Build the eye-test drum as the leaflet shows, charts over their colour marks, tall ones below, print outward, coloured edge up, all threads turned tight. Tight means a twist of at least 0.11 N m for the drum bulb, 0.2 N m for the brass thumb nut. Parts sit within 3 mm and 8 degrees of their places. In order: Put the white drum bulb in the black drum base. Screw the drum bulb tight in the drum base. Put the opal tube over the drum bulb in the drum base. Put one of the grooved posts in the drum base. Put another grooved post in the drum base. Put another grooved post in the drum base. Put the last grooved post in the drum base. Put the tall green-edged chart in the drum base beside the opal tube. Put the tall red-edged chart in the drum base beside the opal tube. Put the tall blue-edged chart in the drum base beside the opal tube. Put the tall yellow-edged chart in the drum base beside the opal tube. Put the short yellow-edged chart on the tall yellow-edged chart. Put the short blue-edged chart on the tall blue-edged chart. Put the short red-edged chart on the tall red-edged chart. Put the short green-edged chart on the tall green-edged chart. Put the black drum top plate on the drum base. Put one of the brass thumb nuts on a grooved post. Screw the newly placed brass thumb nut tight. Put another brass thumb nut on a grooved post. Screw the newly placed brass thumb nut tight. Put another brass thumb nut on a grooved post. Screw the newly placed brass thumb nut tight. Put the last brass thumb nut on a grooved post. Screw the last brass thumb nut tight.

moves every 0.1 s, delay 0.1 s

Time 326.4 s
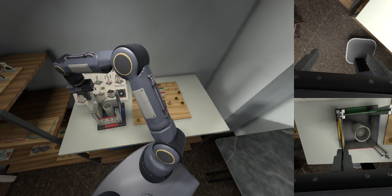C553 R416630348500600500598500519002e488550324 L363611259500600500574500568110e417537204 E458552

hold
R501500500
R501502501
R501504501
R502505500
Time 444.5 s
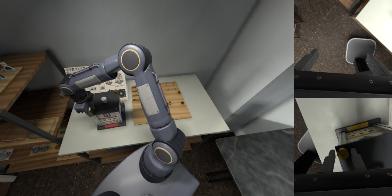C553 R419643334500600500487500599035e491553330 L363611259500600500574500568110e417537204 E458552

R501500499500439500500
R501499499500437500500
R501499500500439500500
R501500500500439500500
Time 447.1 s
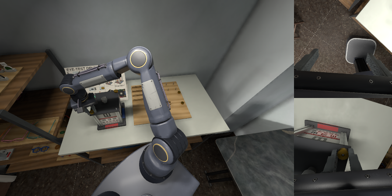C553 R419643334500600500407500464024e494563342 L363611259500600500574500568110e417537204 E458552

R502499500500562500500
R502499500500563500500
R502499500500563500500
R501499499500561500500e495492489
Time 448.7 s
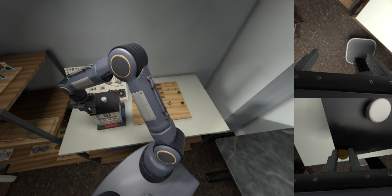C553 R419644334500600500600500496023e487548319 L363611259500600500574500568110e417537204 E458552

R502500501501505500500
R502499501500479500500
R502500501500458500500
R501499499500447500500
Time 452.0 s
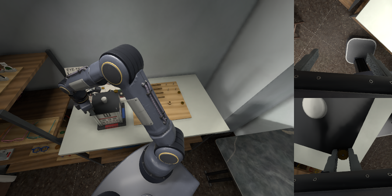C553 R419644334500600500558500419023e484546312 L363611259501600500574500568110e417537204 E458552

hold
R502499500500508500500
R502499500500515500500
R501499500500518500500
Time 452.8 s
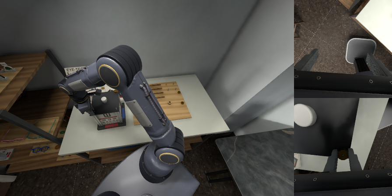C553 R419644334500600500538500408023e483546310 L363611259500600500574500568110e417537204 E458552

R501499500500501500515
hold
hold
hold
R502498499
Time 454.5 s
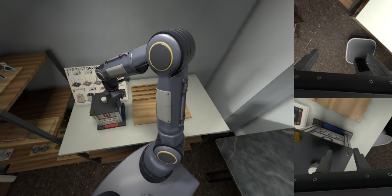C553 R459637347499600500562500422046e514536311 L363611259501600500574500568110e417537204 E458552

R560521518500482500500
R560521518501482500500
R561521518501482500500
R560521518500482499500
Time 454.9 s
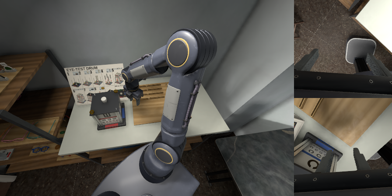C553 R483646354499600500580501440046e525536312 L363611259501600500574500568110e417537204 E458552

R561521518500482499500
R558521517500482500500
R560521518500482500500
R558520518500482499500
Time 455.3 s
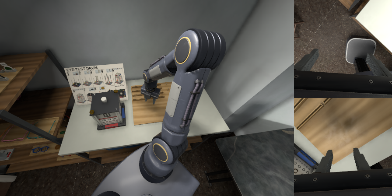C553 R508655362499600500593500462046e531537315 L363611259500600500574500568110e416537204 E458552

R560521518501482499500
R561522518501482500500
R560521518501482500500
R559521518500482499500
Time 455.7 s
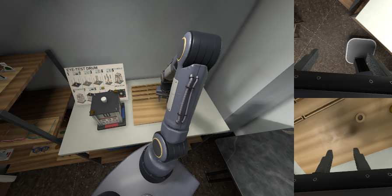C553 R532663369499600500599501486046e534541322 L363611259500600500574500568110e416537204 E458552

R560521518500483499500
R560521518500485500500
R559520517501489500500
R554519516501493500500
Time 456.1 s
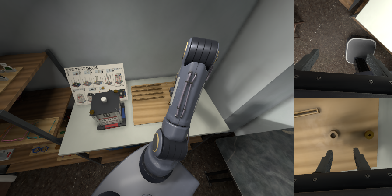C553 R556672377499600499600501508046e541549332 L363611259500600500574500568110e416537204 E458552

R544515513501496499500
R533511509
R517505504
R506501500
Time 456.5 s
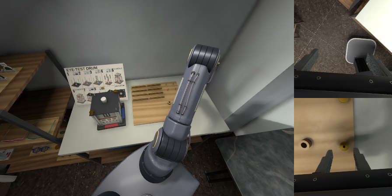C553 R572678382500600500599500513046e549558338 L363611259500600500574500568110e416537204 E458552

R500499499
R500499499500500500500
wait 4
R499499498
hold
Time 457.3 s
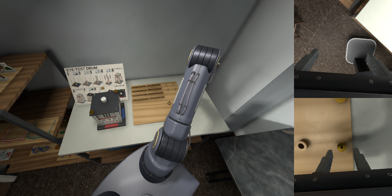C553 R573679382500600500599500513046e550559339 L363611259500600500574500568110e416537204 E458552

hold
hold
R499509499
R499519499
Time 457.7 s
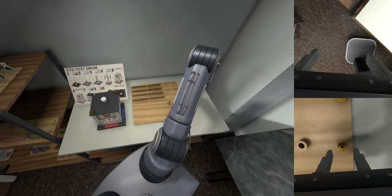C553 R573679382500600500599500513046e550559339 L363611259500600500574500568110e416537204 E458552

R499523499
R499519499500500500468
R499512498
R500505498
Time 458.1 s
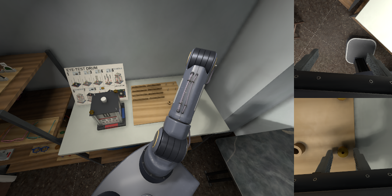C553 R572687382500600500599500513046e551564342 L363611259500600500574500568110e416537204 E458552

hold
hold
R500499499
hold
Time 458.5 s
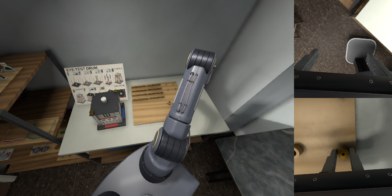C553 R572688382500600500599500513024e551565343 L363611259500600500574500568110e416537204 E458552

hold
hold
R498486499500499500500
R493473499500498500500
R481464498501495500500
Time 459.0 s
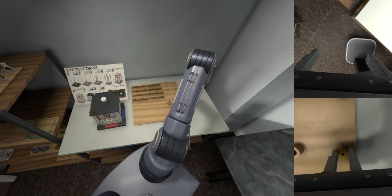C553 R572687382500600500599500514023e551564342 L363611259500600500574500568110e416537204 E458552

R468463496500490500500
R456466495500482500500
R447469494500474500500
R442474494500465500500
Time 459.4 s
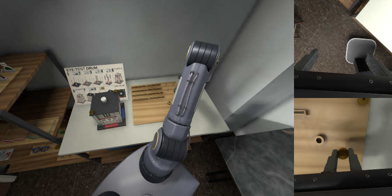C553 R560673381500600500596500527023e545553334 L363611259500600500574500568110e416537204 E458552

R442477494499460500500
R444480494499458500500
R442479494500455500500
R443479493500455500500
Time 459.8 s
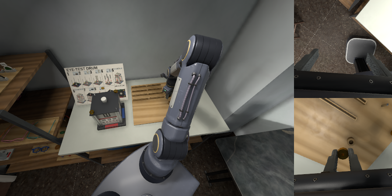C553 R537663379501600500568500573023e540546327 L363611259500600500574500568110e416537204 E458552

R444480494500456500500
R442480494500455501500
R443480494500455501500
R443480494500455500500
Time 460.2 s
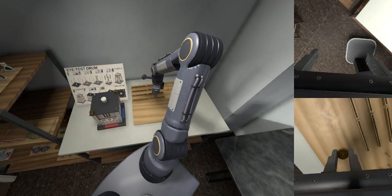C553 R513655377500600500511500599023e537543324 L363611259500600500574500568110e416537204 E458552

R442480494500455500500
R442480495500455500500
R443480495500455500500
R443480494500455500500
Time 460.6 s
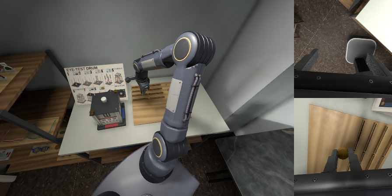C553 R489647375500600500449500586023e532544326 L363611259500600500574500568110e417537204 E458552

R444480494500456500500
R443480494500455500500
R442480494500455500500
R443480494500456501500e474517519
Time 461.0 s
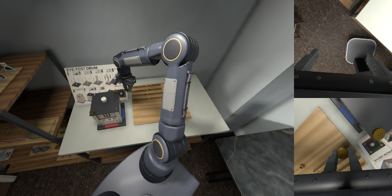C553 R466639373501600501407500537023e524547332 L363611259500600500574500568110e417537204 E458552

R443481494500456501500
R442482494500456500500
R441485494500459500500
R441491494500466501500
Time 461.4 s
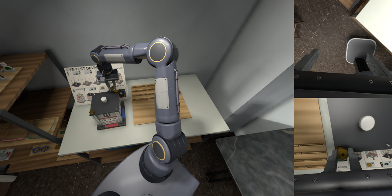C553 R442631371500600500403501475023e511554339 L363610259500600500574500568110e417537204 E458552

R443497494500472501500
R451506495501481500500
R464514496501489500500
R478521498501495501500
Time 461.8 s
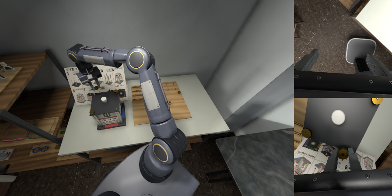C553 R419629368501600500421500439023e493564342 L363610259500600500574500568110e417537204 E458552

R490522499500498501500
R497514500500499501500
hold
hold
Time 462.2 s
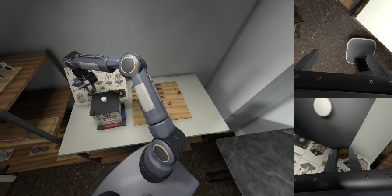C553 R412638368500600500424500435023e486569343 L363610259500600500574500568110e417537204 E458552

R502499499
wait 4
R502499500
hold
hold
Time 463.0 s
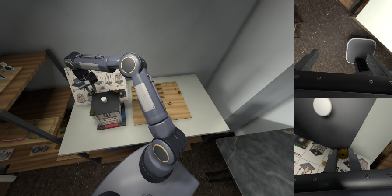C553 R413638368500600500424500435023e487569343 L363610259500600500574500568110e417537204 E458552

hold
R502500500
R502502500
R502504500
R501505500
R501505500
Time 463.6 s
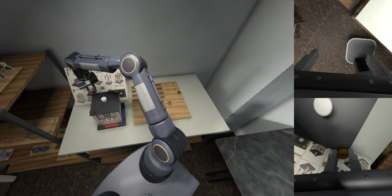C553 R413639368500600500424500435023e487569343 L363610259500600500574500568110e417537204 E458552

R501504500
R501504500
R502505500
R502504500
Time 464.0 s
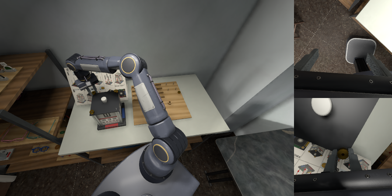C553 R413641368500600500424500435023e487570344 L363610259500600500574500568110e417537204 E458552

R502504500
hold
R502501500
hold
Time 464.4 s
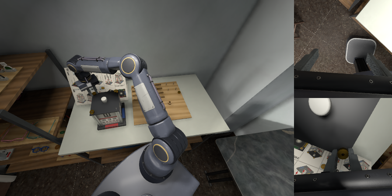C553 R413642368500600500424500435023e487571344 L363610259501600500574500568110e417537204 E458552

hold
R502501500
R502502500
hold
R501499500
R502499500
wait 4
R503500500500514500500
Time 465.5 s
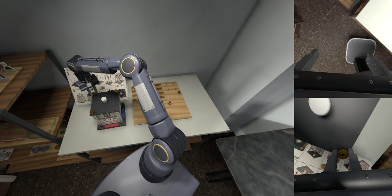C553 R413642368500600500424500435023e487571344 L363610259500600500574500568110e417537204 E458552

R503500500500529500500
R503500500500544500500
R503500500500554500500
R503501500500558500500
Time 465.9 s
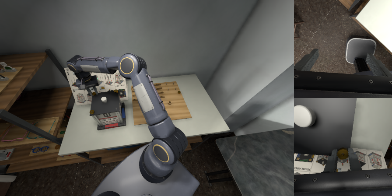C553 R413643369500600500403500474023e486569343 L363610259500600500574500568110e417537204 E458552

R503501500500560500500
R503501499500559500500
R503500499500560500500
R503501499500561500500
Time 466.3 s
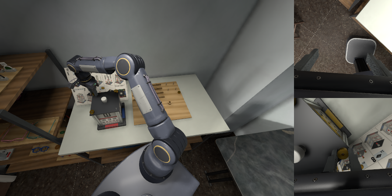C553 R413643369500600501416499554023e484566339 L363611259500600500574500568110e417537204 E458552

R503501499499560500500
R503501499499560500500
R502501499500560500500
R502501499500560500500
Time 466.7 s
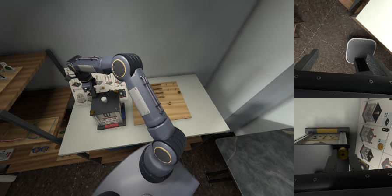C553 R413643368500600500484500599023e482564336 L363610259500600500574500568110e417537204 E458552

R502501499500560500500
R502501499499560500500
R502501499499560500500
R502501499500561500500
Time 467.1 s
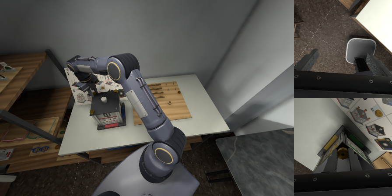C553 R413643368500600500563500578023e479562332 L363610259500600500574500568110e417537204 E458552

R502501499500560500500
R502501499500560500500
R501501500500560500500
R501501500499561500500e493501493
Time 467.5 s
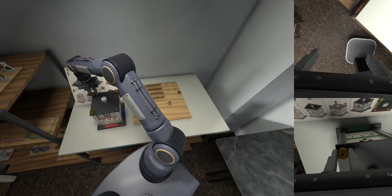C553 R413643368500600500600500505023e476561327 L363611259500600500574500568110e417537204 E458552

R501501500500558500500
R502501500500547500500
R502501500500532500512
R502501500500504500500
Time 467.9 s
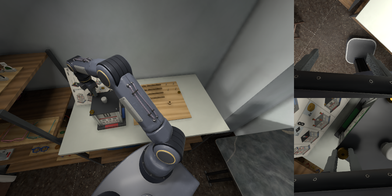C553 R413643368500600500578500437023e473561324 L363611259500600500574500568110e417537204 E458552

R502501500500478500500
R503501500500456500500
R503501500500445500500
R501499499500440500500
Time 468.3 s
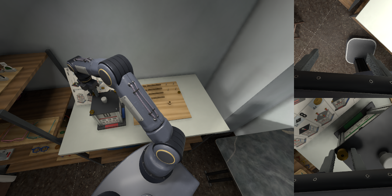C553 R413643368500600500595500469035e474561325 L363611259500600500574500568110e417537204 E458552

R501498499500438500500
R501498499500437500500
R502499500500437500500
R502499500500438500500
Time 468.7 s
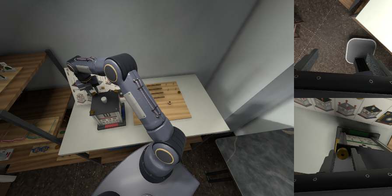C553 R413643368500600500585500553035e477562329 L363611259500600500574500568110e417537204 E458552

R502499500500438500500
R501499500500437500500
R501500500500438500500
R501499499500438500500
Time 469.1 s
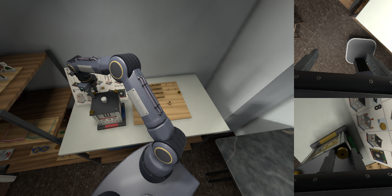C553 R413643368500600500513500599035e480563333 L363611259500600500574500568110e417537204 E458552

R501499500500438500500
R501499500500438500500
R501500500500437500500
R501499499500439500500
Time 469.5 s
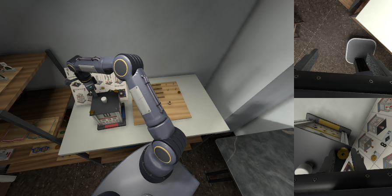C553 R413643368500600500432500573035e483565337 L363611259500600500574500568110e417537204 E458552

R501499499500439500500
R501499499500438500500
R501500499500439501500
R501500500500438500500
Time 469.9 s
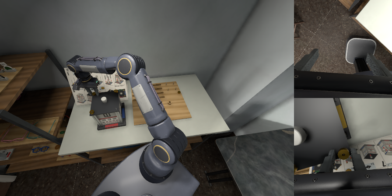C553 R413643368500600500400500495035e485568341 L363611259500600500574500568110e417537204 E458552

R501499500500440500479
R501499499500453500500e503509508
R501499499500466500500
R501500500500482500500
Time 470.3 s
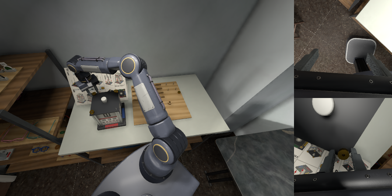C553 R413643368500600500431500428035e487571344 L363610259500600500574500568110e417537204 E458552

hold
R502499500
hold
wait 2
R502499500500514500500
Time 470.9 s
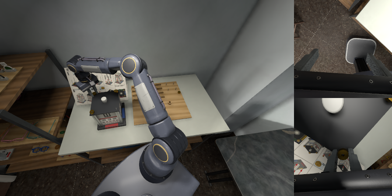C553 R413643368500600500439500421023e487571345 L363610259500600500574500568110e417537204 E458552

R502499500500530500500
R502499500500546500500
R502499500500556500500
R502499500500561500500
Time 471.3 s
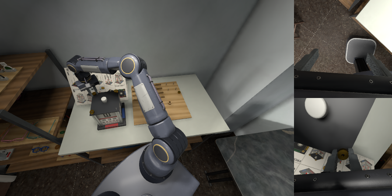C553 R413643368500600500415500448023e486570343 L363610259500600500574500568110e417537204 E458552

R502499500500563500500
R502499500500564500500
R502499500500562500500
R502499500500563500500
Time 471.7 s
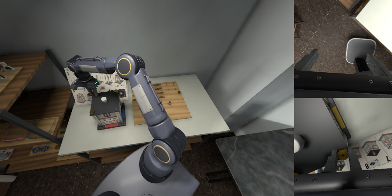C553 R413643368500600500405500531023e484567340 L363610259500600500574500568110e417537204 E458552

R502499500500563500500
R503499500500562500500
R503499500500562500500
R503499500500563500500
